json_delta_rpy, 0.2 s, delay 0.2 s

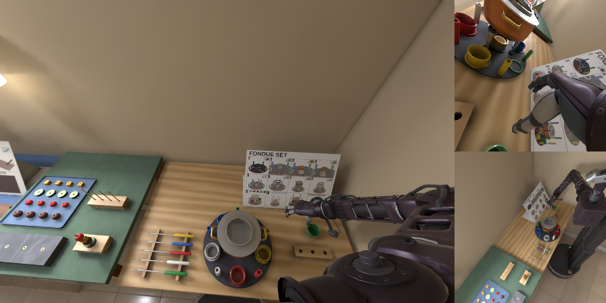R 298 -388 116, 0 0 -100, 71 70 -1, 72, tips 12 -3 105, 20 81 106, 6 82 105, -8 34 55, -17 33 50. Base. Head -17 47. Camera 126 -28 822, 65 -20 -73, -29 -96 0

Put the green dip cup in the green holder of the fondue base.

{"arm": {"position": {"x": -14.8, "y": -25.3, "z": -13.9}, "rotation": {"roll": 0.0, "pitch": 0.1, "yaw": -5.9}}}
